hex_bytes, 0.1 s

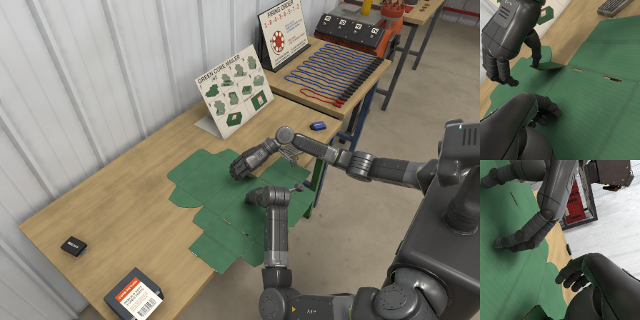R 1 924 844, -59 80 12, -54 -28 -79, 51, tips 15 14 124, 21 79 126, 4 81 125, -12 82 122, -27 81 110. L 78 974 712, 1 100 -2, 43 -2 -90, 81, tips 15 0 125, 21 -94 125, 4 -98 126, -12 -93 122, -28 -93 108. Base. Camera 1796, 0 71 71, 100 0 0

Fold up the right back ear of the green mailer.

80D7AD72882A8188A68B780781A8008007DD8008008008008007EF8008008008007D17E17C48007FD9211FF8007EE80180580F80180082E7FB800800800800800800800800800
